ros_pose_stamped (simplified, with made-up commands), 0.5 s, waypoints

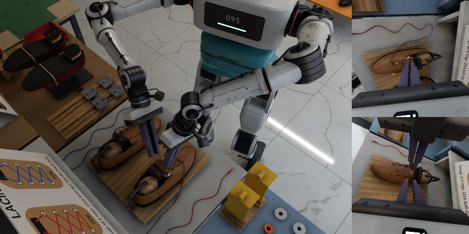R 572 -81 133, 44 44 -78, 90 -26 36, 15. L 589 -16 139, 32 -19 -93, 90 -26 36, 4. Base. Camera 967 264 1071, -48 -30 -82, -47 88 -4
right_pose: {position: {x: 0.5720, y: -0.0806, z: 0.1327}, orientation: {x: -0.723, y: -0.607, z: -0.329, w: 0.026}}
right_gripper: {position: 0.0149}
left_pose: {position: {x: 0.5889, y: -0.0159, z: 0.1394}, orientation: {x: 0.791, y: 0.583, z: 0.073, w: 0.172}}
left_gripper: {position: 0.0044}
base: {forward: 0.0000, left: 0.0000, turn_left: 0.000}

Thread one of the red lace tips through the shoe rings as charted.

right_pose: {position: {x: 0.5854, y: -0.0805, z: 0.1193}, orientation: {x: -0.706, y: -0.603, z: -0.367, w: 0.055}}
left_pose: {position: {x: 0.5968, y: -0.0182, z: 0.1370}, orientation: {x: 0.781, y: 0.595, z: 0.150, w: 0.115}}
left_gripper: {position: 0.0004}
base: {forward: -0.0003, left: -0.0001, turn_left: 0.000}
